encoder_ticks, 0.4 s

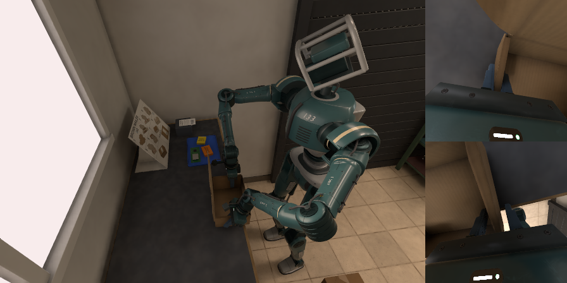R joints 87 20 -117 99 82 -62 92, 402 -54 40, 0 2 -100, -16 -99 -2, 38. L joints 85 39 -124 107 35 -49 88, 491 163 31, 51 -9 -85, -17 -99 0, 9. Torso joints 498. Base. Camera 610 671 944, -13 -76 -64, -97 22 -6
3039,2273,714,3179,2981,1346,3089,38,3014,2496,641,3266,2443,1492,3054,9,498,0,0,2048

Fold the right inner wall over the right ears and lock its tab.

3040,2275,712,3182,2979,1341,3095,35,3010,2496,638,3262,2433,1492,3053,0,498,0,0,2048
